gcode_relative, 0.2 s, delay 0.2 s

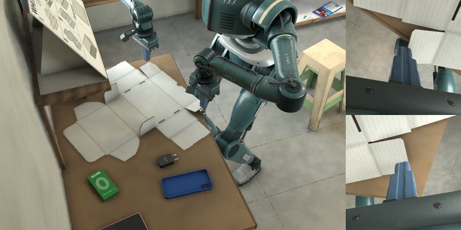R 347 -159 57, -1 -1 -100, 1 -100 1, 0. L 345 181 53, 1 1 -100, 0 -100 -1, 0. Base. Camera 1095 977 1184, -41 -54 -74, -78 63 -3

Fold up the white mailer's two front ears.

T1 G91 G1 X-0.4 Y-3.7 Z-20.2 A3.4 B0.1 C0.0 S0.0
T2 G91 G1 X0.3 Y3.8 Z-20.6 A-3.7 B-0.2 C0.0 S0.0
